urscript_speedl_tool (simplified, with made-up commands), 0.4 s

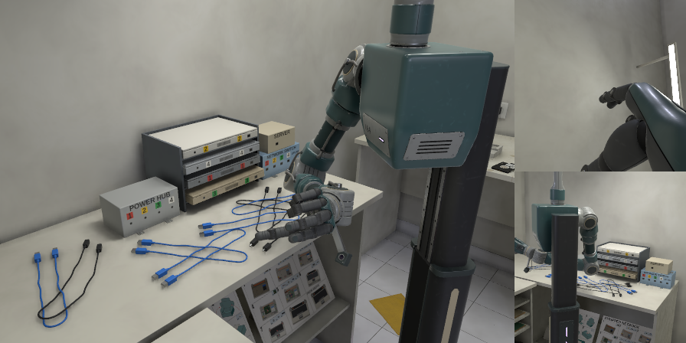R 28 341 567, -89 -1 -47, 40 -51 -76, 96, tips 15 -12 123, 24 105 124, 6 106 125, -10 40 66, -22 39 60. Base. Camera 639, 0 38 92, 100 1 0

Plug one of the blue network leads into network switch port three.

speedl(in_tool([0.087, 0.029, -0.162, -1.41, -0.42, -1.45]), a=5)
rq_move(0)
set_thumb([0.000, 0.000, 0.000])
set_index([0.000, 0.000, 0.000])
set_middle([0.000, 0.000, 0.000])
set_ring([0.000, 0.000, 0.000])
set_little([0.000, 0.000, 0.000])
set_base([0.000, 0.000, 0.000])
